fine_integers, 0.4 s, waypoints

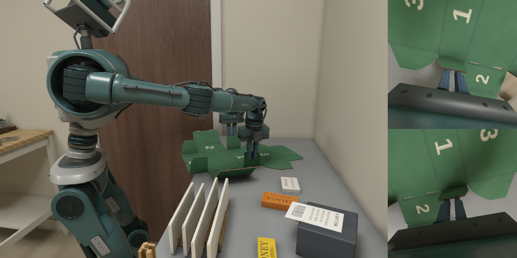R 604 -60 60, 1 12 -99, 100 1 1, 12. L 604 190 60, 0 -6 -100, -100 -1 0, 12. Base. Camera 219 -963 434, 16 95 -26, 98 -18 -4
60390,-5959,6021,-21552,-21709,-1451,1182,60395,19006,6035,21992,-21854,637,1234,0,0,0

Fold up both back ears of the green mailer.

60343,-2108,4109,-20716,-20825,-3782,1182,60436,14973,4353,21870,-21780,899,1236,0,0,0
